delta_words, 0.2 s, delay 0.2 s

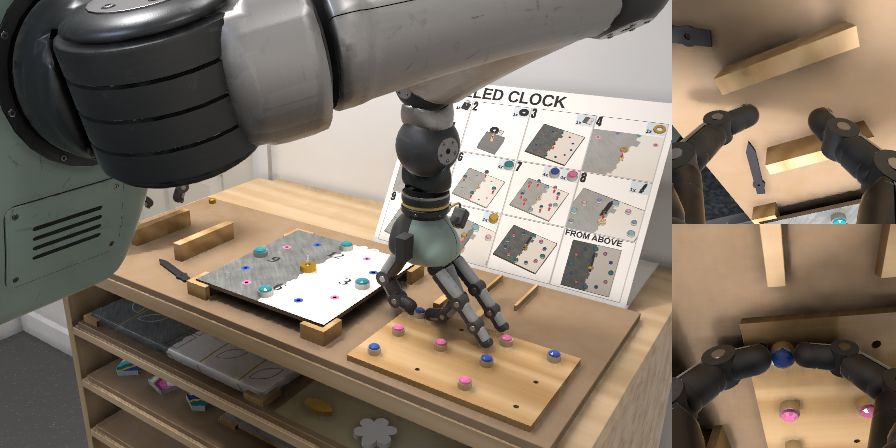R 108 445 799, 0 100 0, 80 0 -60, 13, tips 0 -17 129, 23 102 129, 0 14 130, -23 102 129. L -297 373 1095, 0 100 0, 88 0 48, 33, tips 0 26 145, 23 -101 131, 0 -25 147, -23 -102 129. Base. Camera 465, 0 36 93, 100 1 0

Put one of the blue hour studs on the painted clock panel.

R down 2 near 1 tipaway 0 close 13t500503498i500494505m500493496r500494505 L right 0 close 1t500500500i500497497m500500500r500499500 B500500500
